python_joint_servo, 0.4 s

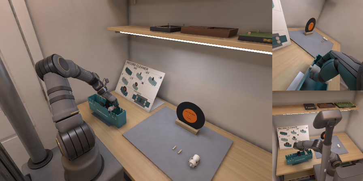R joints -88 36 -42 102 -15 67 147, 375 241 114, 29 3 -96, 10 -100 0, 13, tips 12 21 105, 13 55 105, 5 37 53. Torso joints 573. Base. Camera -15 -379 627, 59 64 -49, 74 -68 0
arm.servo_j([-1.542, 0.625, -0.727, 1.775, -0.254, 1.177, 2.564])
arm.gripper.move(0.013)
arm.move_thumb(0.012, 0.021, 0.105)
arm.move_index(0.013, 0.055, 0.105)
arm.move_middle(0.005, 0.037, 0.053)
torso.move(0.573)
base.move(0.000, 0.000, 0.000)

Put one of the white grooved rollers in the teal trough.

arm.servo_j([-1.527, 0.671, -0.708, 1.781, -0.234, 1.131, 2.579])
arm.gripper.move(0.000)
arm.move_thumb(0.013, 0.035, 0.101)
arm.move_index(0.015, 0.042, 0.101)
